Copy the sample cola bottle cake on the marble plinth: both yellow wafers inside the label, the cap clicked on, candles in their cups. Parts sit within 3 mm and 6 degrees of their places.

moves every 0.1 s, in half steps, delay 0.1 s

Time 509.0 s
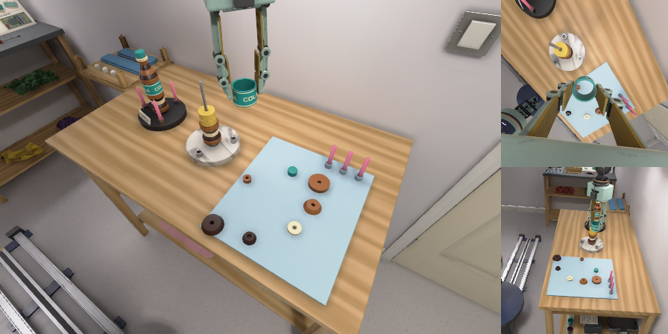C550 R488576373502600500597498522057e437420294

R411464552499516504500
R415476553501512504500
R426496545
R446514533502502502500
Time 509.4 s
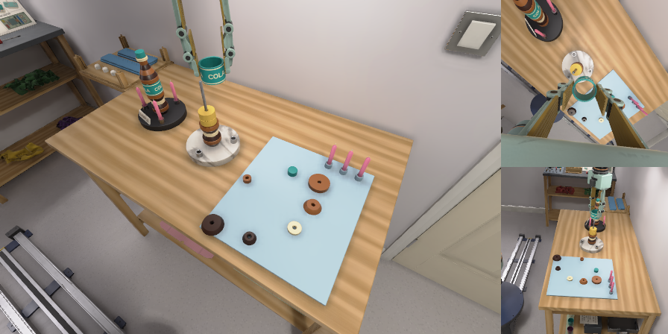C550 R467568386501600499600499509057e425418297

R471544520
R488572510
R497594503
R500596500
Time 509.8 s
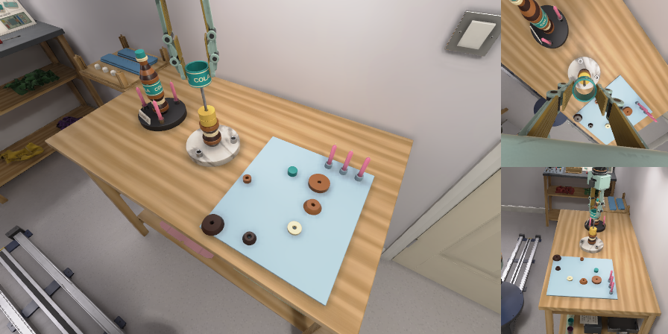C550 R461576389501600499600499509057e425421302

R500580500
R500558498
R500528498
hold
